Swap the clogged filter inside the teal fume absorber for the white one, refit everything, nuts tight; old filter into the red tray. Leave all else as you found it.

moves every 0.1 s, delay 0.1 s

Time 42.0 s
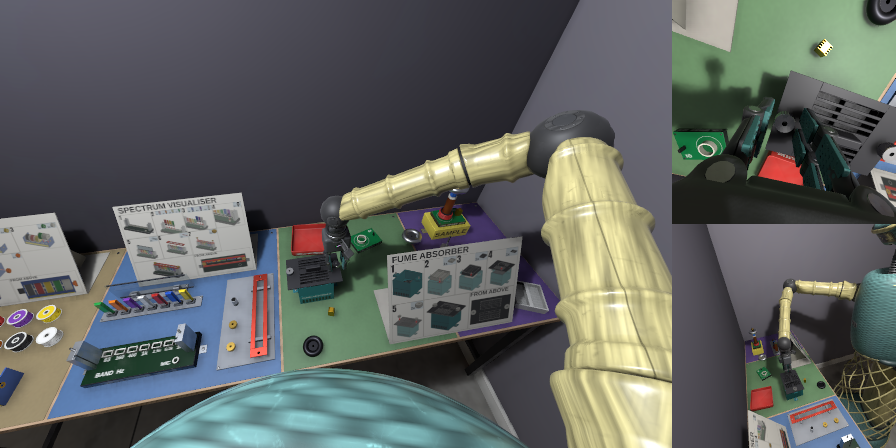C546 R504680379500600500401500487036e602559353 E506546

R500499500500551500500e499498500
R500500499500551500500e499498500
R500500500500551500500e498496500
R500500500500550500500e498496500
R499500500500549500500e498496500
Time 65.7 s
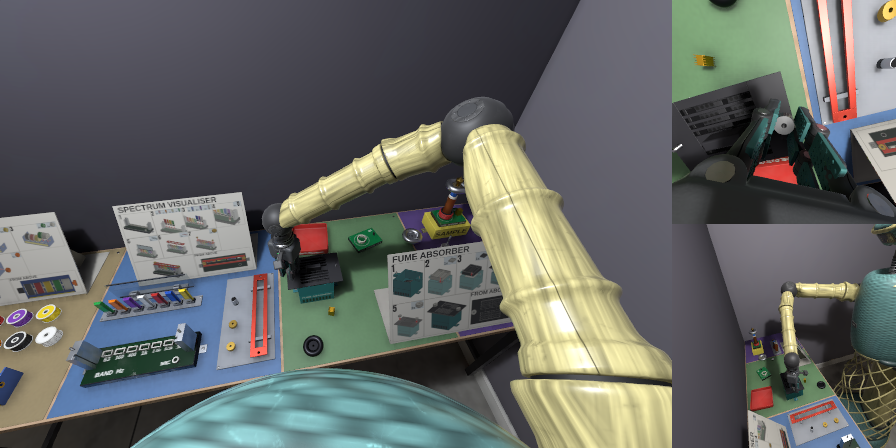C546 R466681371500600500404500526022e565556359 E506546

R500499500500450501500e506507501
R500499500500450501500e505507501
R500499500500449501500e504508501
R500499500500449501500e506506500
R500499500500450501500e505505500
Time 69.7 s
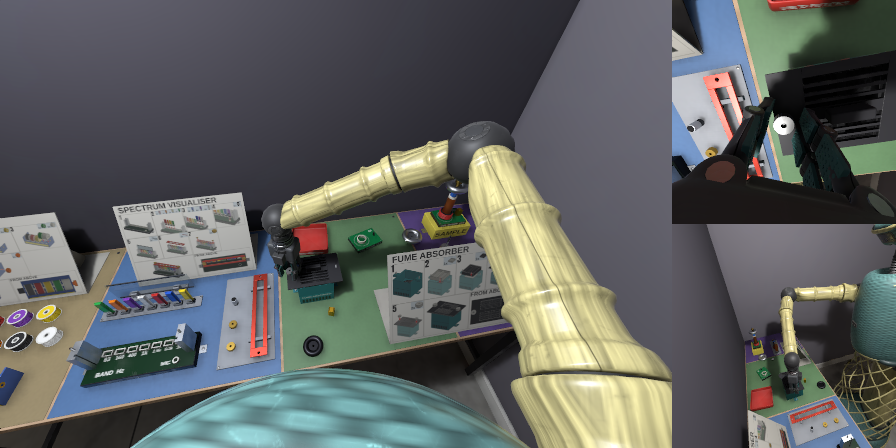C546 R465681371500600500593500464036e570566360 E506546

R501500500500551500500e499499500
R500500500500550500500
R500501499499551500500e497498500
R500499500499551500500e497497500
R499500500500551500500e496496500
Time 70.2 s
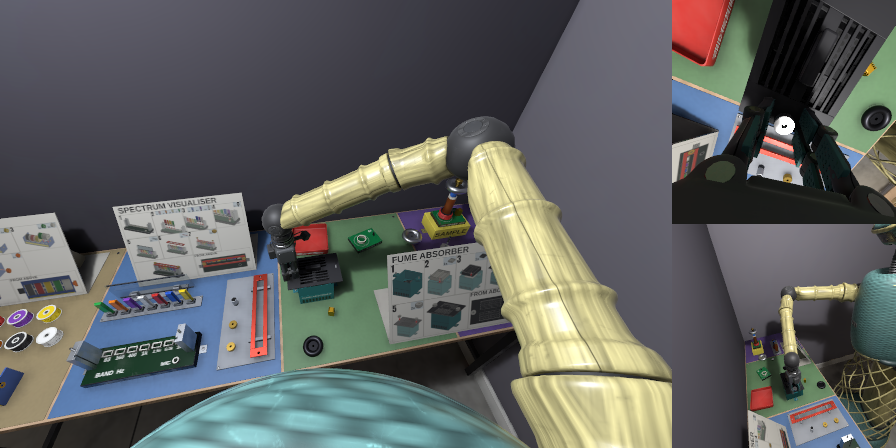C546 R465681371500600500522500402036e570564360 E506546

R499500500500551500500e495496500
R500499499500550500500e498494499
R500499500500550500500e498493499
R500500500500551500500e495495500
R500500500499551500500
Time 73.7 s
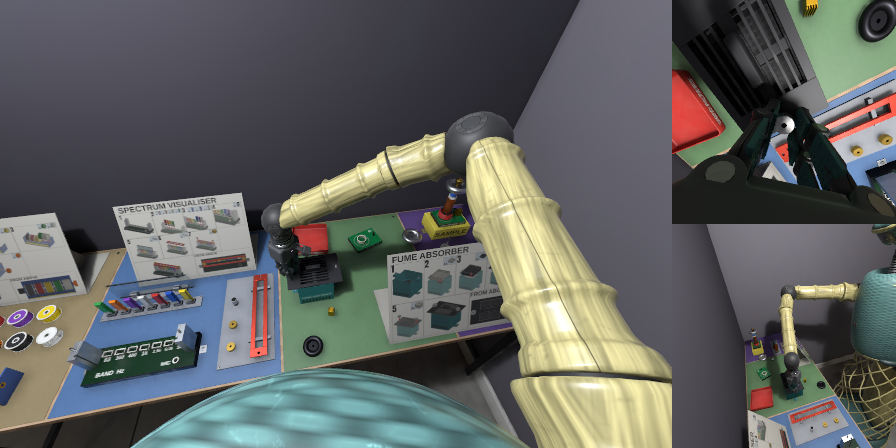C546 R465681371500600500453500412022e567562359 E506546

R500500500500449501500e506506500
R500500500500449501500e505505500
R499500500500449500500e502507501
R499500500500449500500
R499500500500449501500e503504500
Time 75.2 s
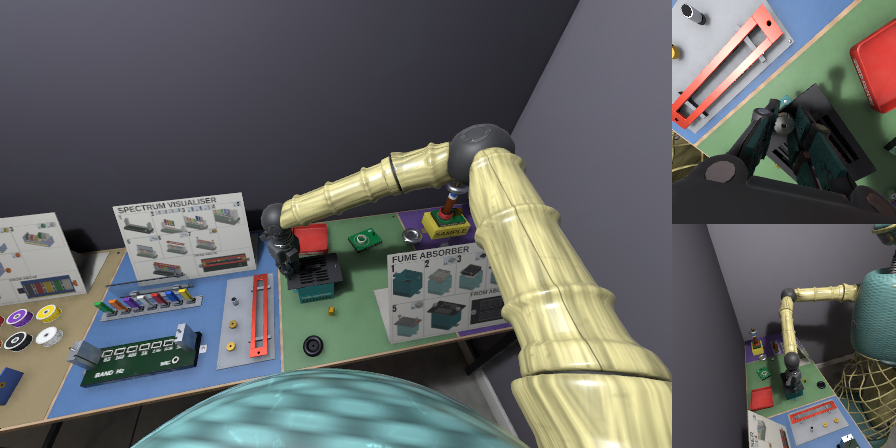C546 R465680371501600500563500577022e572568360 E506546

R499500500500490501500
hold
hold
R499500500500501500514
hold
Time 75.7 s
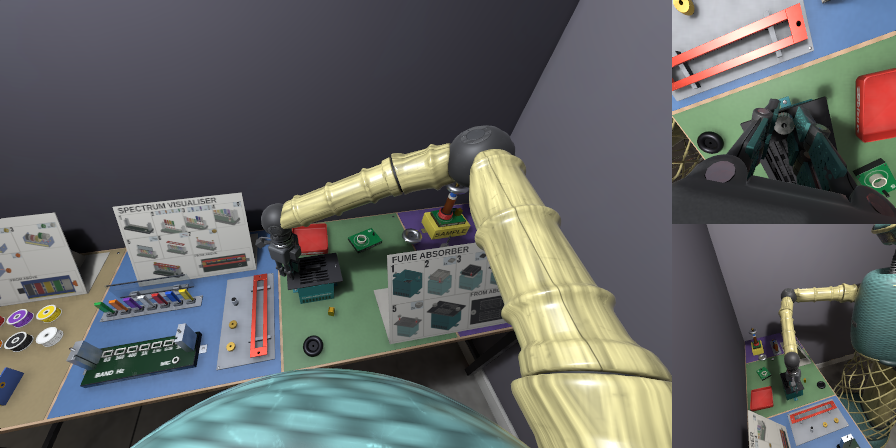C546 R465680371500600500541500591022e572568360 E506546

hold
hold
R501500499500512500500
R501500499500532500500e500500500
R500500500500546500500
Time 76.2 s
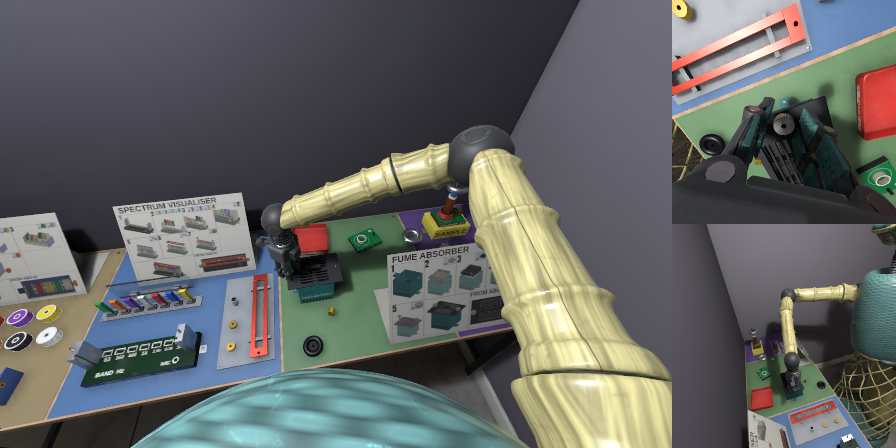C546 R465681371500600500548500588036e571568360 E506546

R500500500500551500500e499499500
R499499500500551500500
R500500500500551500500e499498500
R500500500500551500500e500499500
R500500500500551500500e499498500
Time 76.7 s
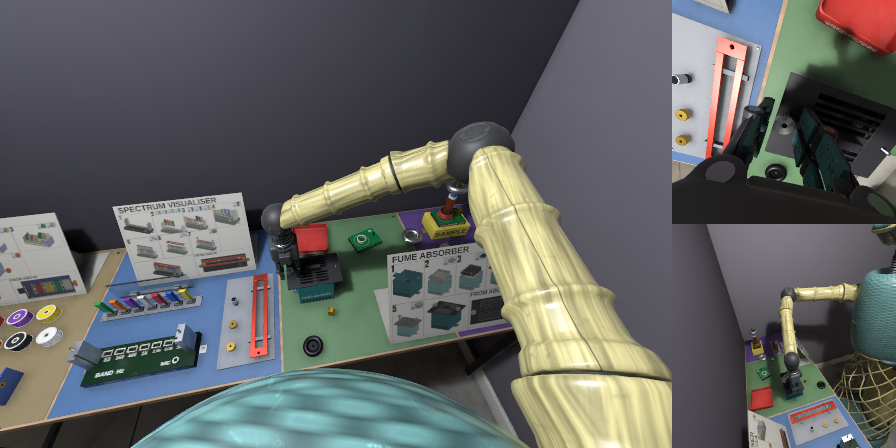C546 R465681371500600500599500513036e571567360 E506546

R500499500500551500500e497497500
R499499500500551500500e497498500
R500500500500551500500
R500500500500551500500e497497500
R500500499500550500500
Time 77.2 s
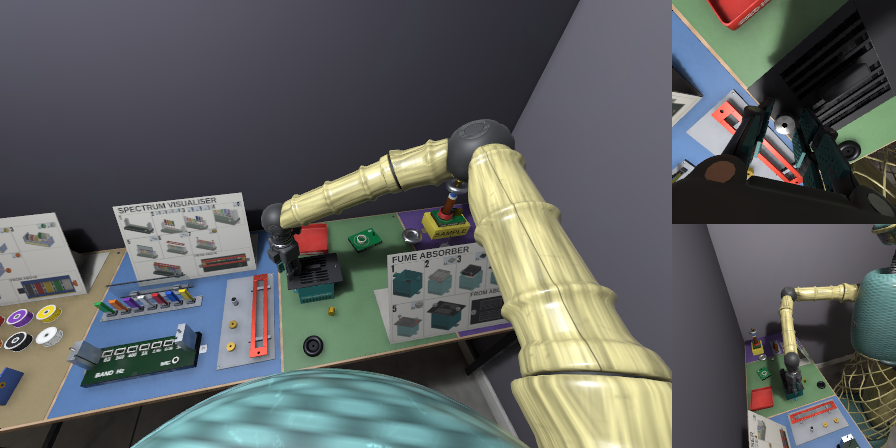C546 R465681372500600500565500424036e570565360 E506546

R500500499499551500500e497498500
R500499500499551500500e498499500
R500500500500550500500e497497500
R500500500500550500500e496495500
R500499500500551500500e495495500
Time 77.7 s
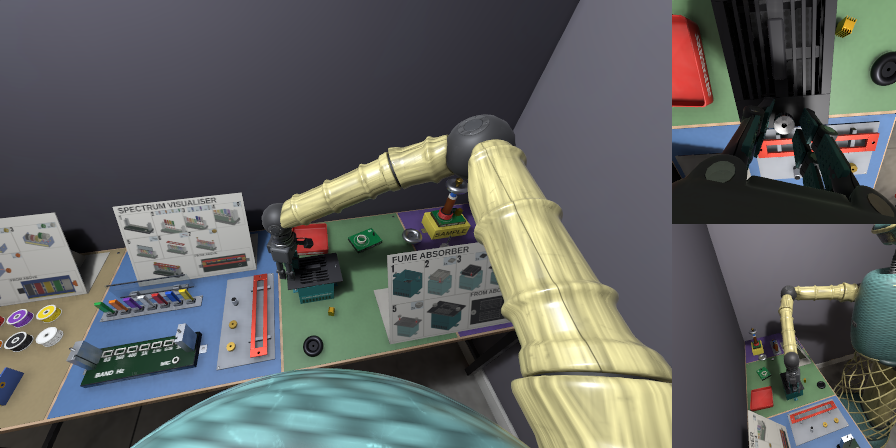C546 R465681371500600500474500403036e569563359 E506546

R500499500500551499500e497493499
R500500500500551500500e497493499
R500500500500551500500e498494499
R500499500500551500500
R500500499499551500500e494495500
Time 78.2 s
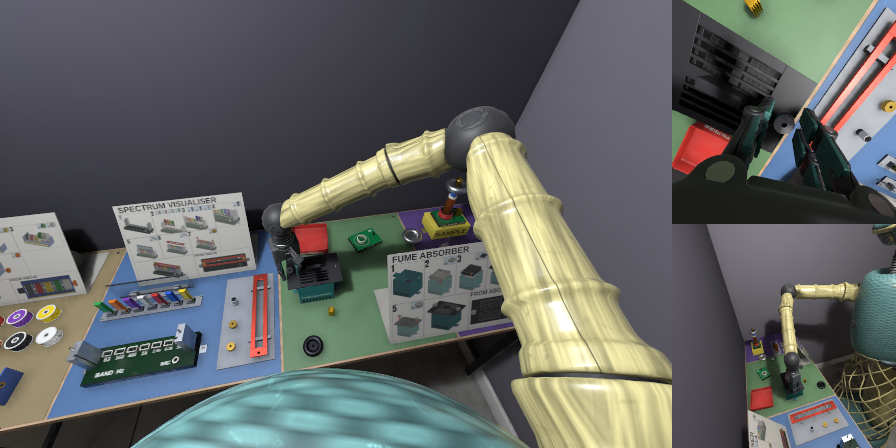C546 R465680372500600500405500468036e567559359 E506546

R499500500499550500500e496496500
R500501500500550500500e496493499
R500500500500551500500e494493499
R500499499500551500500e494492499
R500499500500551500500
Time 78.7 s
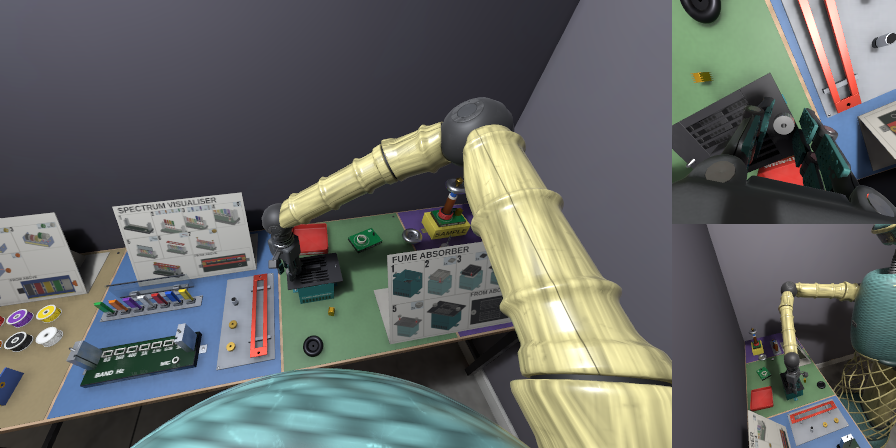C546 R465681371500600500421500561036e564556359 E506546

R500500500500539500500e495493499
R500500500500518500500
R500500500500504500500
hold
R500499500500500500464
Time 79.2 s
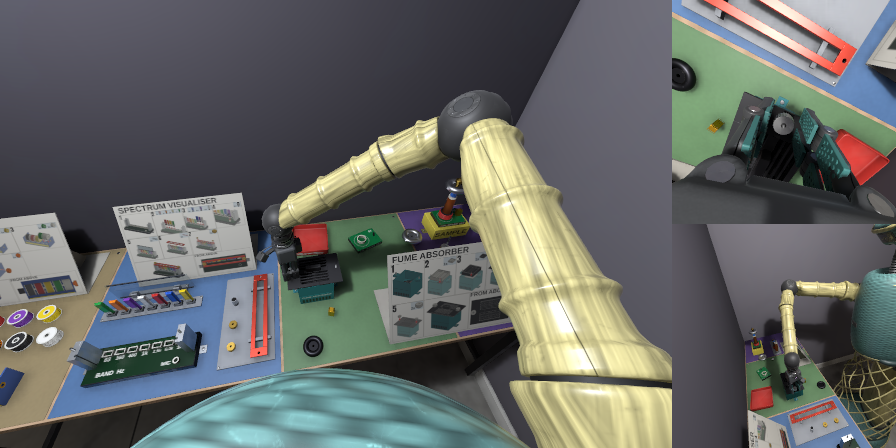C546 R465681371500600500465500594036e562553358 E506546

hold
hold
hold
R500500500500488500500
R499500500500467500500e504506501
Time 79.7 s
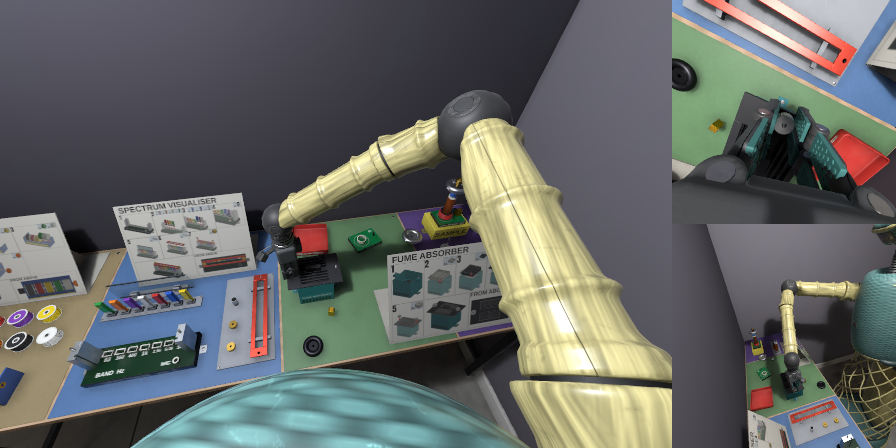C546 R465681371500600500465500594022e562553358 E506546

R499500500500454500500e506509501
R500500500500450500500e508509501
R500500500500449500500e508508501
R499500500500449500500e507508501
R499500500500449500500e507508501
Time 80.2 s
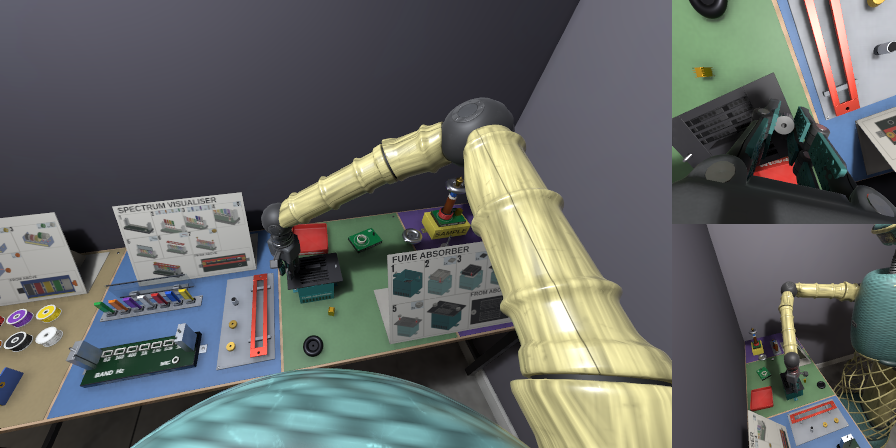C546 R465680371500600500408500538022e565557359 E506546

R499500500500449501500
R500500500500449501500e504508501
R500500500500449501500e506510501
R500500500500449501500e504509501
R499500500500449501500e505505500
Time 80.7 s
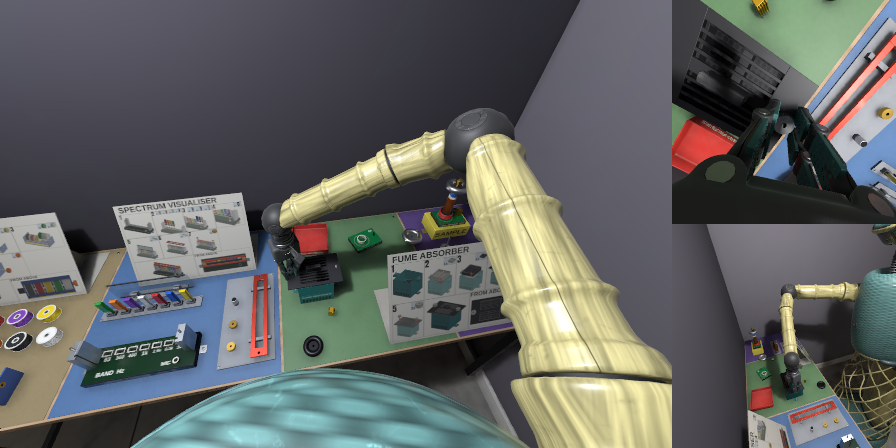C546 R466680371500600500417500445022e568561359 E506546

R499500500500449501500e505505500
R499500500500449501500e506506500
R499500500500449501500e503507501
R500500500500449501500e503507501
R500500500500449501500e504504500
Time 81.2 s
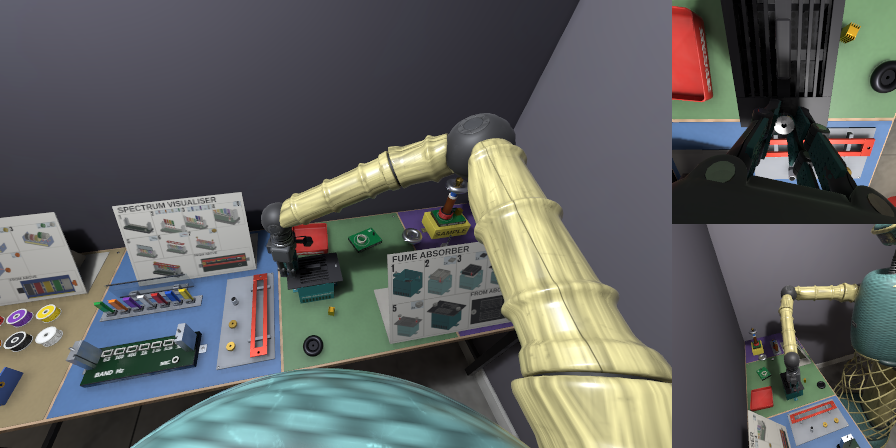C546 R465680371500600500500500400022e569564359 E506546

R500500500500449500500e503505500
R499500500500449500500e504505500
R499500500500449500500e503503500
R499500500500449500500e503503500
R499500500500449500500
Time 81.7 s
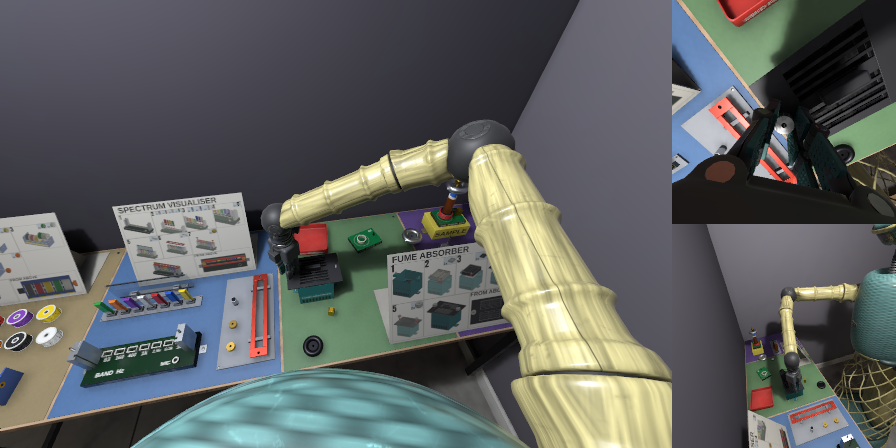C546 R465680371501600500583500445022e570566360 E506546

R499500500500449501500e503503500
R499500500500449501500e504505500
R500500500500449500500e503504500
R499500500500449500500e503503500
R499500500500449500500e502503500
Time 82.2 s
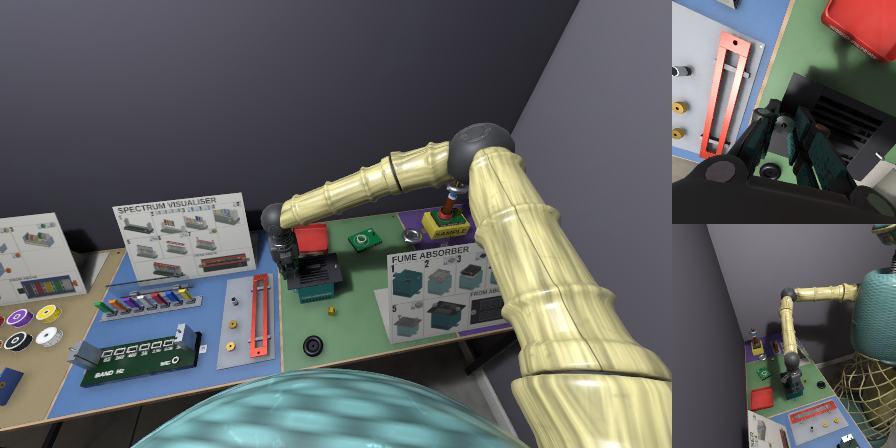C546 R465680371501600500592499539022e571567360 E506546

R499500500500449501500
R499500500500461501500e502502500
R499500500500481500500
hold
hold
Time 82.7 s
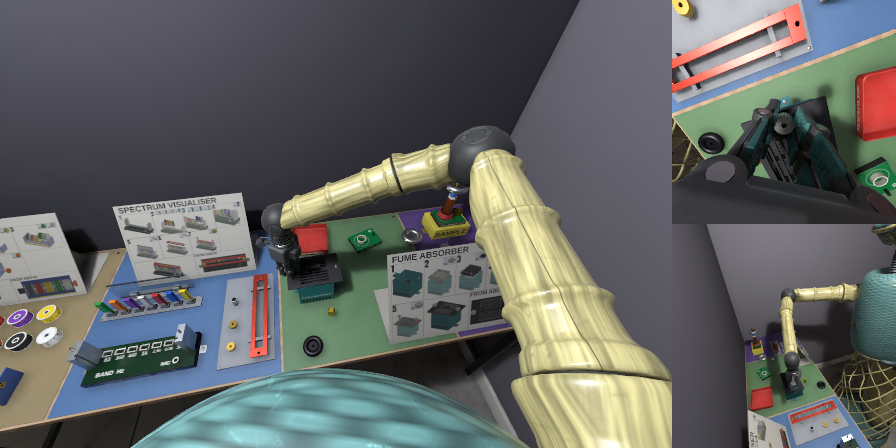C546 R465680371500600500541500591022e572569360 E506546

R499500500500501500514
hold
hold
hold
R500500499500504500500
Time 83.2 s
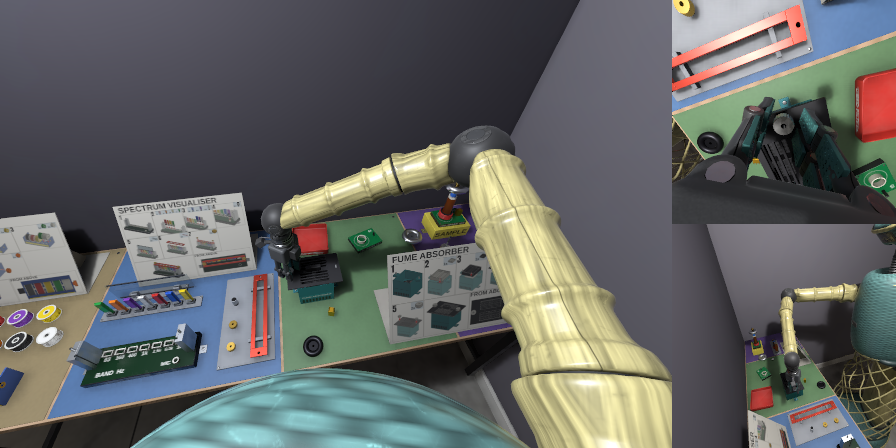C546 R465680372500600500541500591036e572569360 E506546

R500500499500522500500e500500500
R500500500500541500500e500500500
R500500500500549500500
R500500500500551500500e499498500
R500500500500551500500
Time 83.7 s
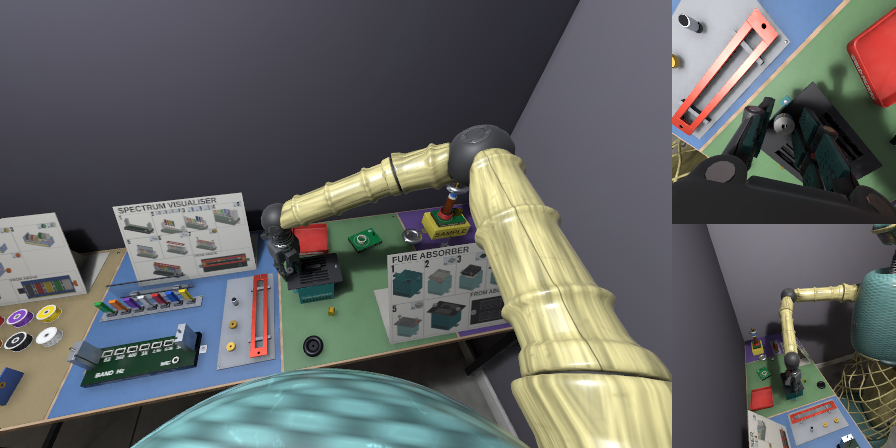C546 R465680371500600500581500558036e571567360 E506546

R501500500500551500500e499499500
R500499500500551500500
R500499500500551500500e498498500
R499499500500550500500
R500500500500550500500e499498500
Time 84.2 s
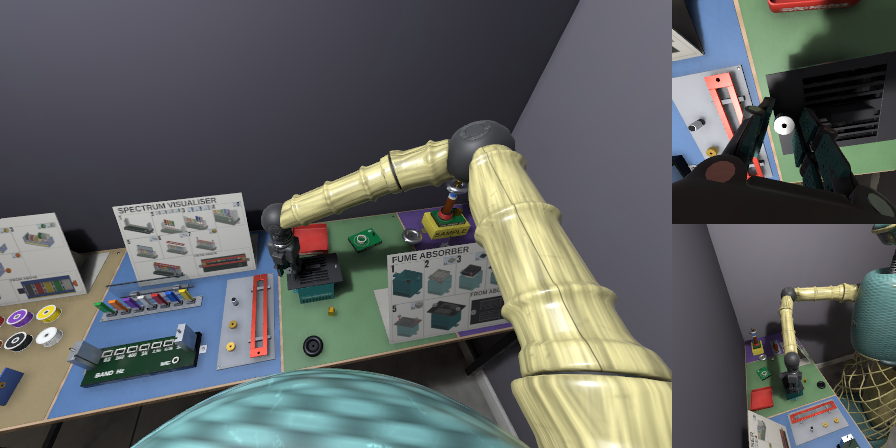C546 R465680371500600500593500464036e571566360 E506546

R500500500500551500500
R500501499499551500500e499499500
R500500500499551500500e498499500
R500500500500551500500e497497500
R500499500500551500500e497496500
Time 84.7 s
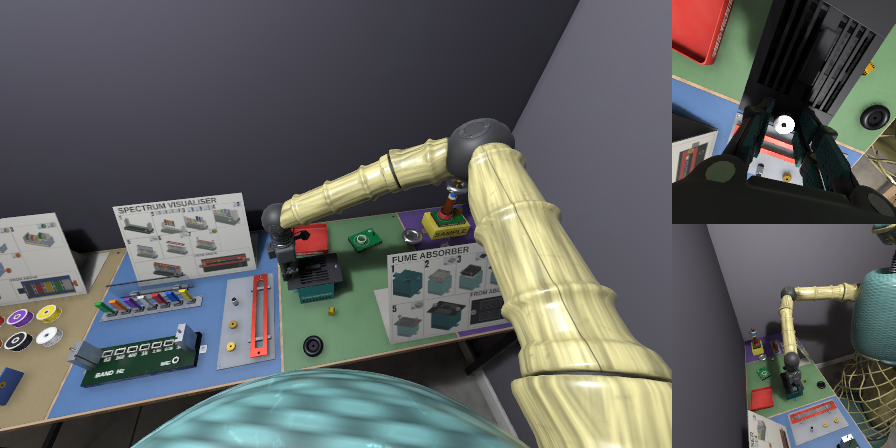C546 R465681371500600499523499403036e570565360 E506546

R500500499500551500500e496496500
R500500500500551500500e498494499
R500499500500550500500e498494499
R500499500500551500500e495495500
R500499500499551500500e495494500
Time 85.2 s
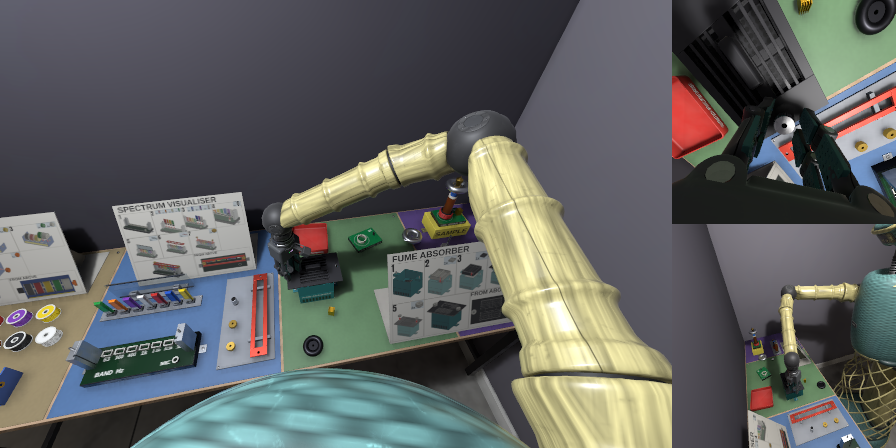C546 R465680371500600500432500427036e569561359 E506546

R500501499499551500500e494496500
R500500500500551500500e496493499
R500499500500550500500e495493499
R500499500500551500500e495493499
R500500500500551500500e495492499
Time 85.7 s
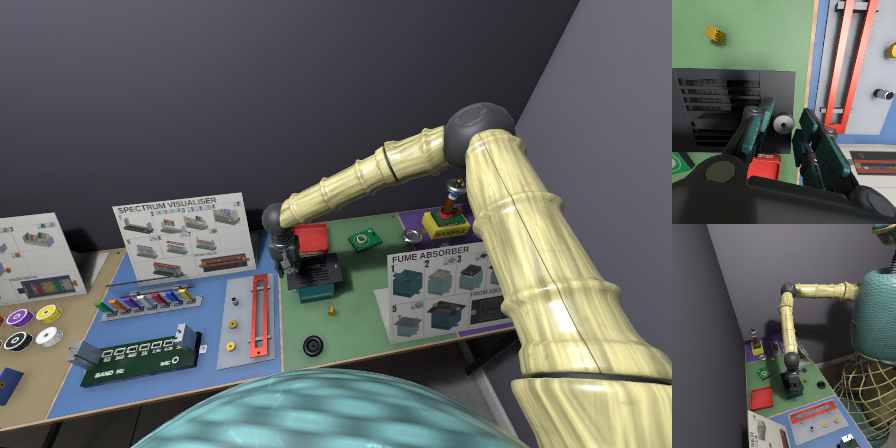C546 R465680371500600500401500516036e566558359 E506546

R500500500499551500500e494492499
R500500500499551500500e493492499
R500499500500547500500e493492499
R500499499500529500500
R500500499500510500500
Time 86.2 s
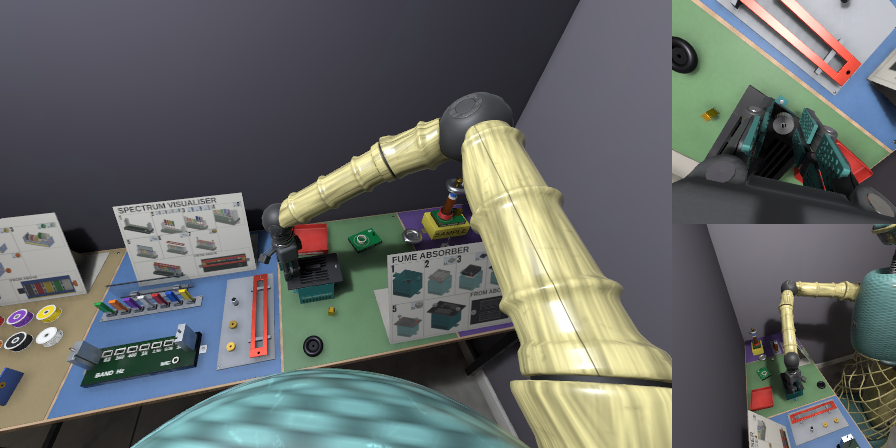C546 R465680372500600500456500590036e563553358 E506546

hold
R500500500500500500464
hold
hold
hold
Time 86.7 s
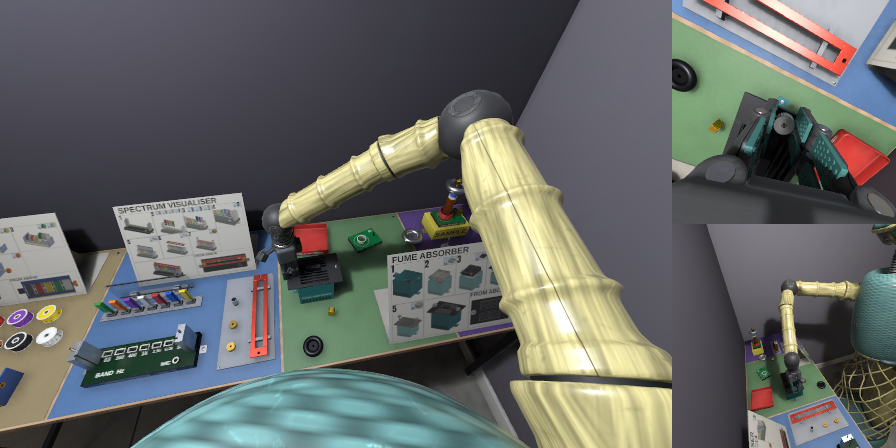C546 R465681371500600500465500594023e562553358 E506546

R500500500500496500500
R500500500500478500500e503506501
R499499500500459500500e506508501
R499499500500450500500e507509501
R499499500500449500500e507508501
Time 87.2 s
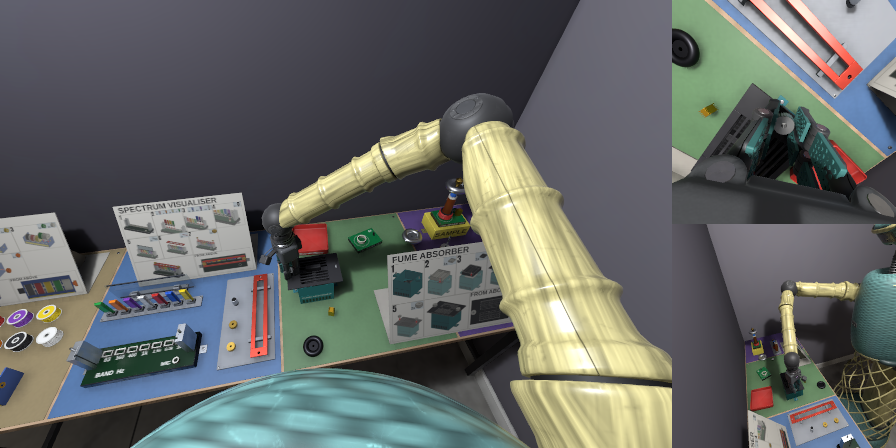C546 R465680371500600500436500577022e564555358 E506546

R499499500500449500500e507507501
R499499500501449500500e506508501
R500499500500449501500
R500499500500450501500e504507501
R499499500501449500500e504508501
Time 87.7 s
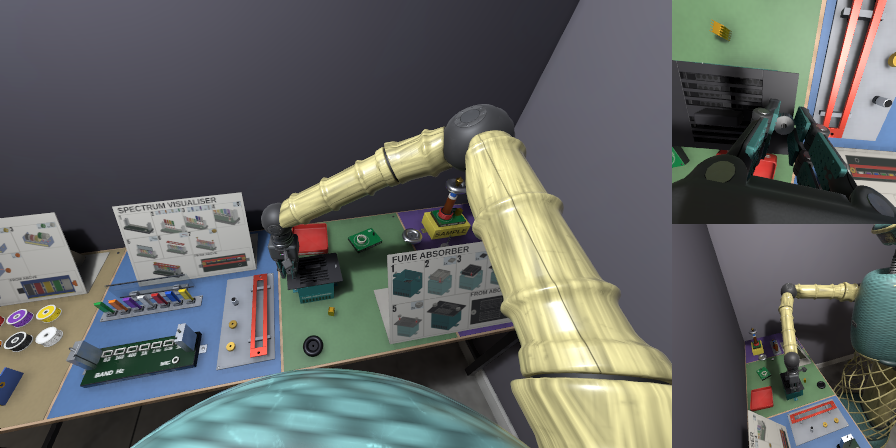C546 R465680371500600500401500490022e567559359 E506546

R499499500500449501500
R499499500500449501500e505504500
R499499500501449500500e505505500
R499499500500449501500
R499499500500449501500e504504500
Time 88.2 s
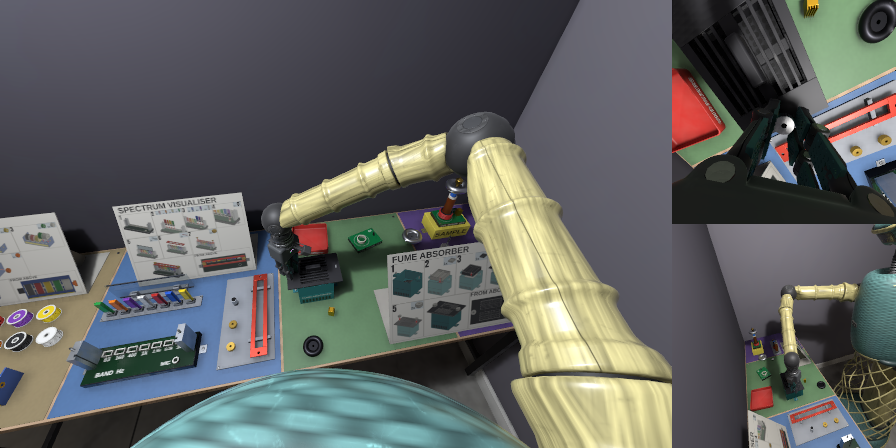C546 R465680371500600500453500412022e569562359 E506546

R499499500500449500500e503507501
R499499500500449501500
R500500500500449501500e503503500
R500500500500450500500e504507500
R499500500500449501500
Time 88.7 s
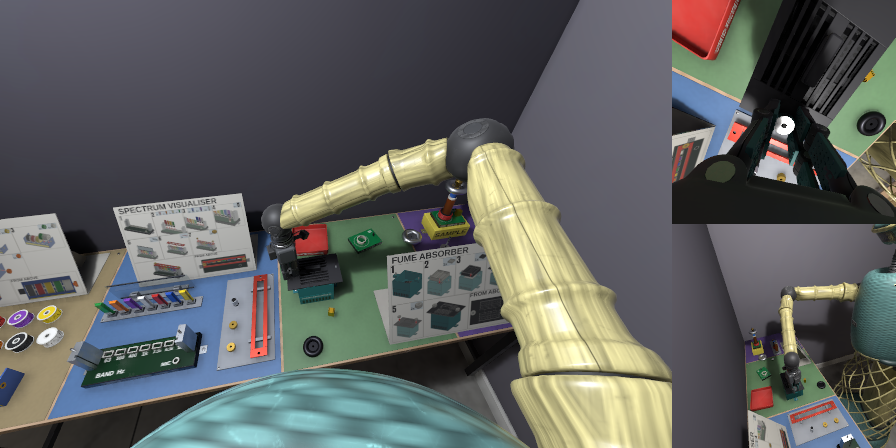C546 R465681372500600500547500412022e570565360 E506546

R499499500500449501500e502502500
R499499500500449500500e503503500
R499499500500449500500e503504500
R499499500500449501500
R499500500500449501500e502502500
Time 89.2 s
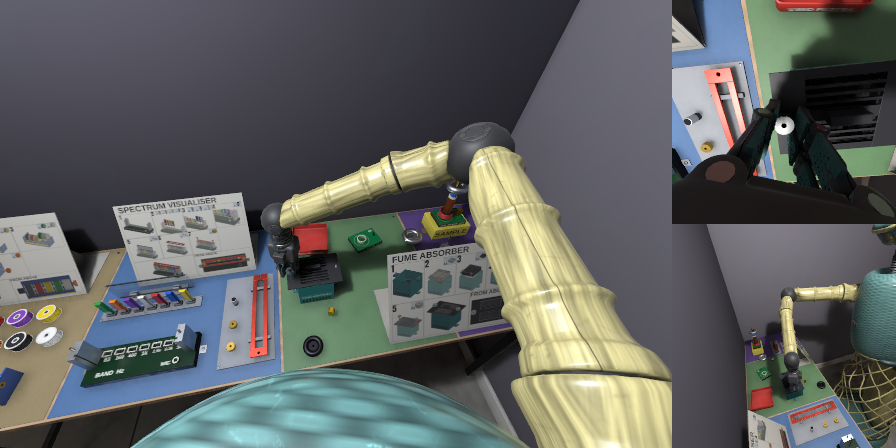C546 R465680371501600500600499490022e571567360 E506546

R499500500500449501500e504504500
R499499500500449501500e504504500
R500499500500449501500e503503500
R499499500500453501500e502503500
R499499500500471501500
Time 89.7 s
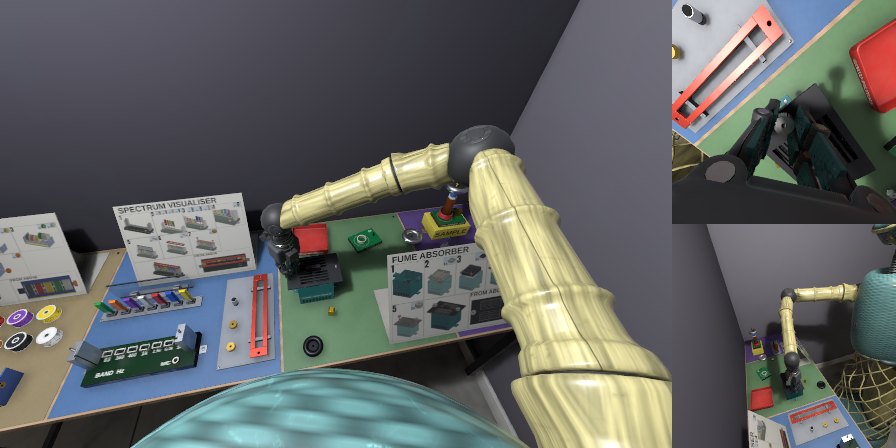C546 R465680371501600500563499578022e572568360 E506546

hold
hold
hold
R499500500500500501514
hold
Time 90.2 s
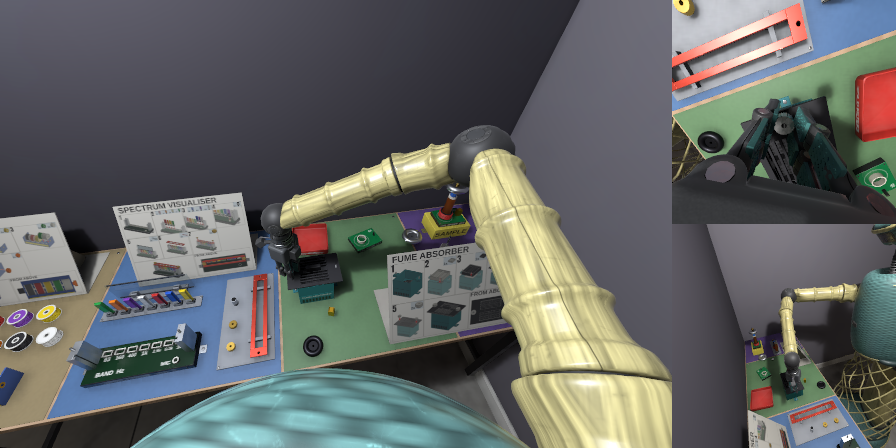C546 R465680371501600500541499591022e572568360 E506546

hold
hold
R501500499500512500500
R500499499500532500500e500500500
R500499500500546500500
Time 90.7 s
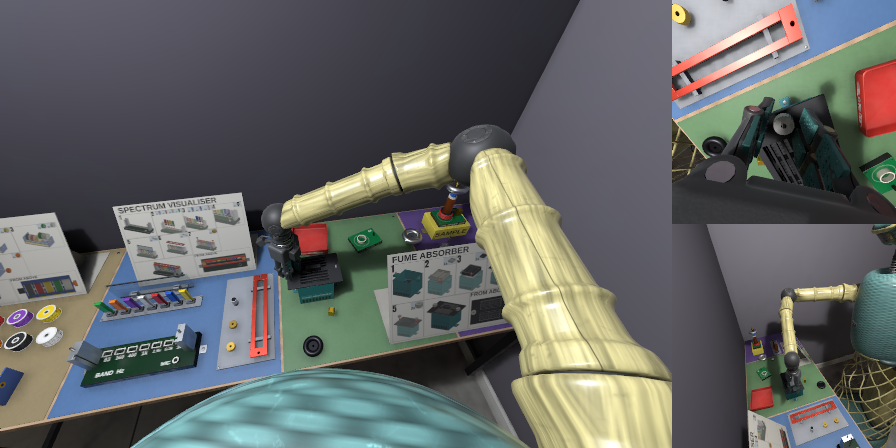C546 R465680371500600500554500584036e572568360 E506546

R500500500500550500500e499499500
R500500500500550500500
R500500500499551500500e499499500
R500499500499551500500e500500500
R500500500500550500500e499498500
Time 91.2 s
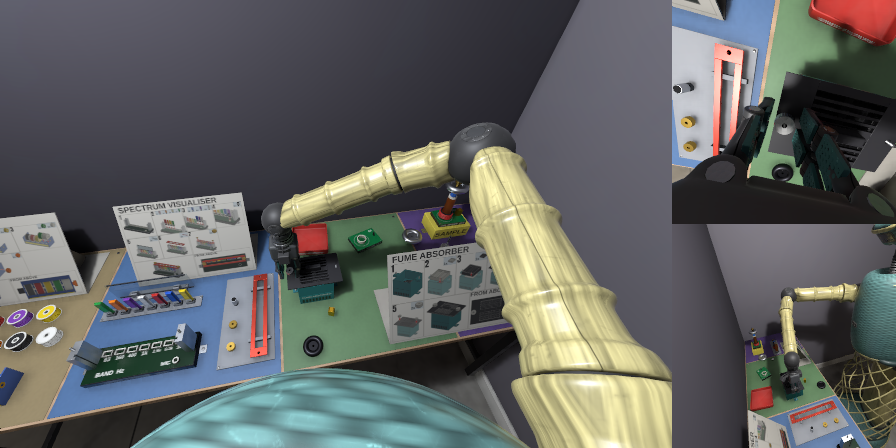C546 R465680371500600500600500504036e571567360 E506546

R500500500500550499500e498497500
R500500500500551499500
R500500500500550500500e497497500
R499499500500550500500e499499500
R500500499500550500500e498499500
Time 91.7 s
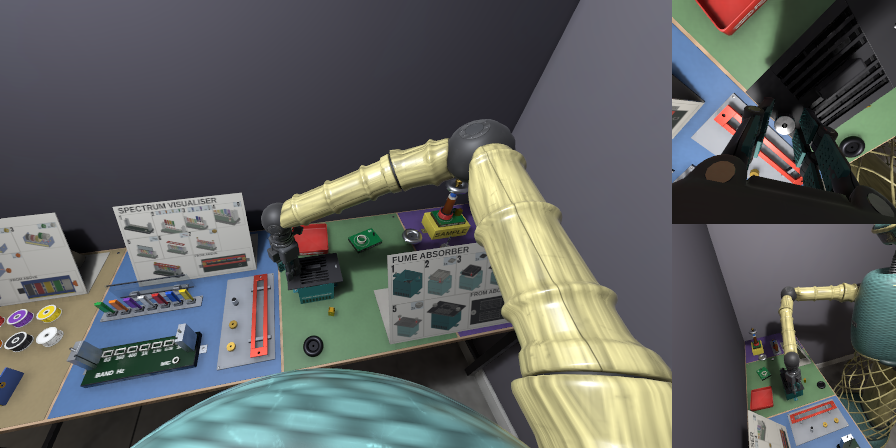C546 R465680372500600500560500420036e571566360 E506546

R500500500500550500500
R500500500500550500500e497496500
R500499500500550500500e498498500
R500500500500551500500
R500500499500551500500e477464496
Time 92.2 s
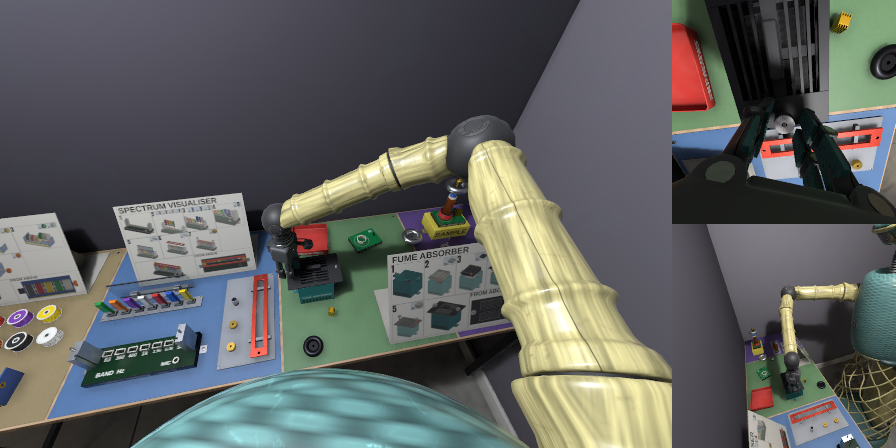C546 R465680372500600500468500405036e570564360 E506546

R499499499500550500500e469455494
R499498500500536500500
R500499500499516500500
hold
R501501500500500500464
